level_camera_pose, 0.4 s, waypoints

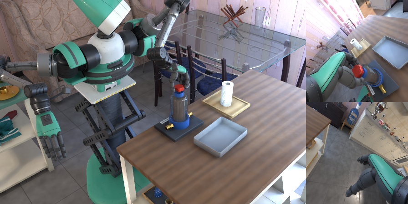R -391 758 837, 1 100 0, 45 0 -89, 96, tips 15 -12 123, 21 106 124, 4 106 125, -13 107 122, -28 104 102. L 79 735 1171, -1 100 0, -84 -1 -54, 49, tips 15 -16 124, 22 -79 126, 4 -82 126, -13 -77 122, -28 -79 110. Base. Camera 968, -3 57 82, 100 5 0
R402690459501600500545500411096t500500500i500500500m500500500r500500500l500500500 L520684543499600500416499446049t500500500i500500500m500500500r500500500l500500500 B500500500

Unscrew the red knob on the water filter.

R402689459501600500545500411096 L519684543500600500405500532055t500505500i500497500m500499500r500495500l500496500
